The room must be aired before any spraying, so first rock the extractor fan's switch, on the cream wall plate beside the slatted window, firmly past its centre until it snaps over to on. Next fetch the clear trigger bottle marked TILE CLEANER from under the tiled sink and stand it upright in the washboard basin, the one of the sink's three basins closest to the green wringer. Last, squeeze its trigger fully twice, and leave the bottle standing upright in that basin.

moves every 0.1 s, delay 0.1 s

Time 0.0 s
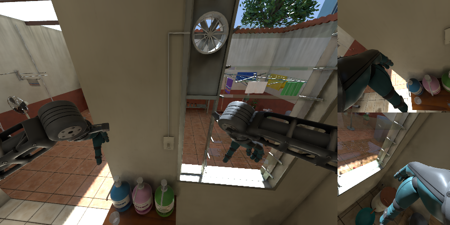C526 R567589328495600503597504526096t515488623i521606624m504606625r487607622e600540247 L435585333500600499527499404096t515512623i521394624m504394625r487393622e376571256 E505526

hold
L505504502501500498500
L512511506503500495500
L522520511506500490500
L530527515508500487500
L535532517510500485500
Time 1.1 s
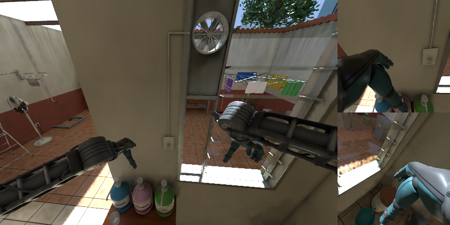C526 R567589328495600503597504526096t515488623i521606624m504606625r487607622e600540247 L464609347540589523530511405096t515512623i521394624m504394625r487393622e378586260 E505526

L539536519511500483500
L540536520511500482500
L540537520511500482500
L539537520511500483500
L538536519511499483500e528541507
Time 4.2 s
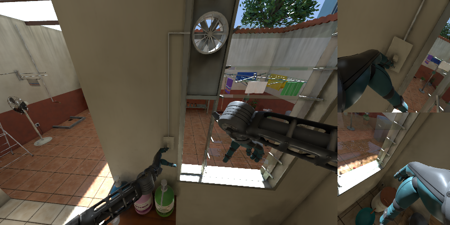C526 R567589328495600503597504526096t515488623i521606624m504606625r487607622e600540247 L504642375579541546540524411096t515512623i521394624m504394625r487393622e411624268 E505526

L501500506e505499503
L500500506e504498502
R500500500 L500500500
hold
Li500498499
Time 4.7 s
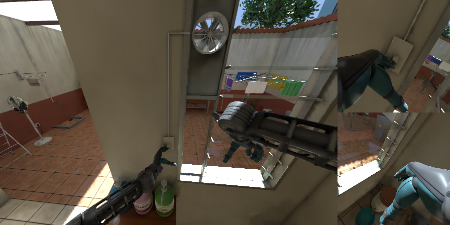C526 R567589328495600503597504526096t515488623i521606624m504606625r487607622e601540247 L504642376578541547540524412096t515512623i521395624m504394625r487393622e412624268 E505526

hold
hold
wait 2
L499500497
L499499495
L499496495
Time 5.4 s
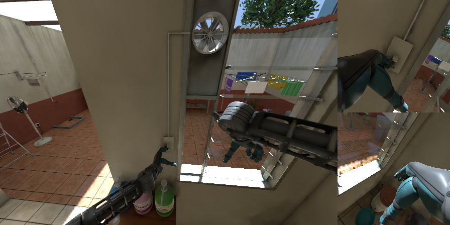C526 R567589328495600503597504526096t515488623i521606624m504606625r487607622e601541247 L504642376578541546540524411096t515512623i521394624m504394625r487393622e411624268 E505526

L500492498
L500489500
L501488500
L501488500
L501490500
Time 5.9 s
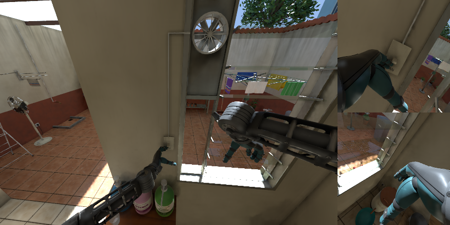C526 R567589328495600503597504526096t515488623i521606624m504606625r487607622e601540247 L503637375578541546540523411096t515512623i520394624m504394625r487393622e410622269 E505526

L500495500
L499499499
L499500492
L498501482i501499500
L497502466e480508486
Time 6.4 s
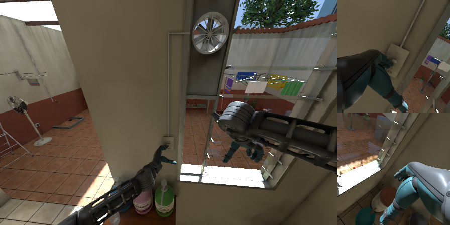C526 R567589328495600503597504526096t515488623i521606624m504606625r487607622e601540247 L503635373578541546540524411096t515512623i521394624m504394625r487393622e408622268 E505526

L496502453e474509482
L495501446e472509479
L496501449e475508479
L498500467e485505487
L499500487500500499500e494502495
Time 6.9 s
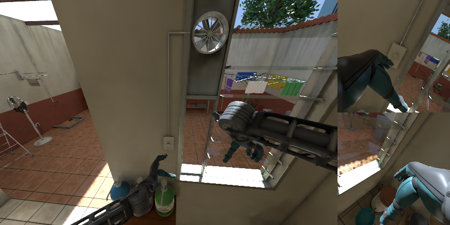C526 R567589328495600503597504526096t515488623i521606624m504606625r487607622e601540247 L501636350578541547540524412096t515512623i521394624m504394625r487393622e396626258 E505526

hold
hold
hold
hold
hold
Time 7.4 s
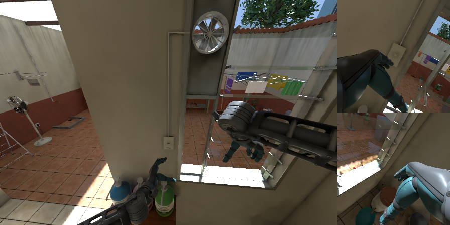C526 R567589328495600503597504526096t515488623i521606624m504606625r487607622e600540247 L501635349578541547541523412096t515512623i521394624m504394625r487393622e395626258 E505526

hold
hold
hold
hold
hold
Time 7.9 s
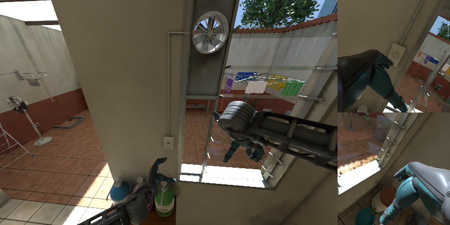C526 R567589328495600503597504526096t515488623i521606624m504606625r487607622e600540247 L501635349579541547540523412096t515512623i521394624m504394625r487393622e395626258 E505526

hold
hold
hold
hold
hold
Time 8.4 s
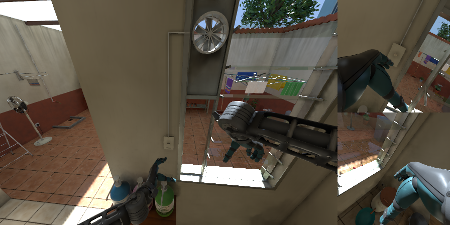C526 R567589328495600503597504526096t515488623i521606624m504606625r487607622e600540247 L501635349579541547540523412096t515512623i521394624m504394625r487393622e395626258 E505526

B500500501
B498500505
B496500512
B493500519
B490500527
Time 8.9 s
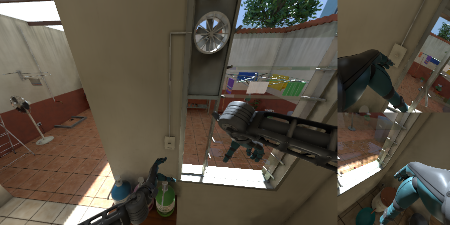C526 R565589329495600503596504527096t515488623i521606624m504606625r487607622e599540248 L499636348578541548542523412096t515512623i521394624m504394625r487393622e394626255 E505526

B487500534
B484501541
B482502547
L500500499 B479502553
B476503560
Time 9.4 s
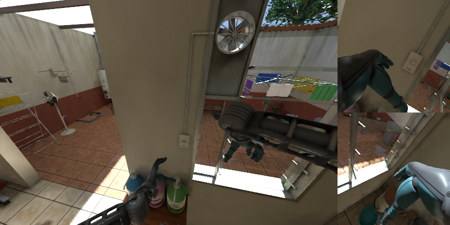C527 R562587328495600503596504529096t515488623i521606624m504606625r487607622e596539249 L495634346577541549543523413096t515512623i521394624m504394625r487393622e391624250 E505526

B473505565
B470506570
B468508575
B466511579
B465514583
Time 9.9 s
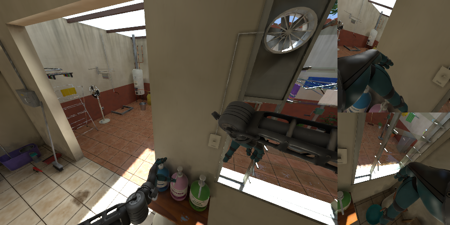C527 R558588329495600503595504531096t515488623i521606624m504606625r487607622e593540251 L492635345576541551545523414096t515512623i521394624m504394625r487393622e388625245 E505526

B463517585
B463520588
B463522590
B464525591
B465528591
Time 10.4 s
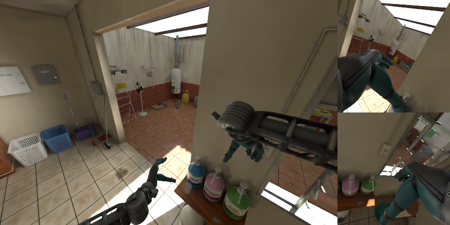C526 R556589328495600503595504531096t515488623i521606624m504606625r487607622e591541251 L489636344576541551545523414096t515512623i521394624m504394625r487393622e385626243 E505526

B466530591
B469531591
B472533590
B475534588
B478534586
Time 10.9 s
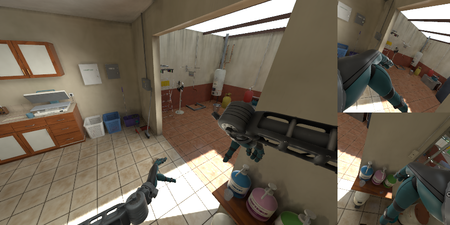C526 R560588329495600503596504529096t515488623i521606624m504606625r487607622e596540249 L493635347577541549543523413096t515512623i521394624m504394625r487393622e391625253 E505526

B481532583
B484531579
B487530574
L500500501 B490528570
B492526565
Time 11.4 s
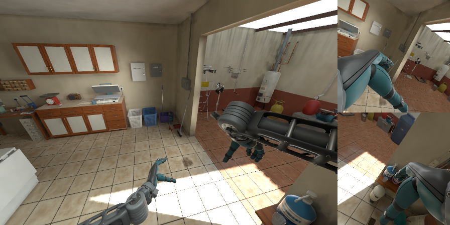C526 R560587328495600503596504528096t515488623i521606624m504606625r487607622e596539248 L494634347577541549543523413096t515512623i521394624m504394625r487393622e391624254 E505526

B494523560
B496521554
B498518547
B498515540
B498512534
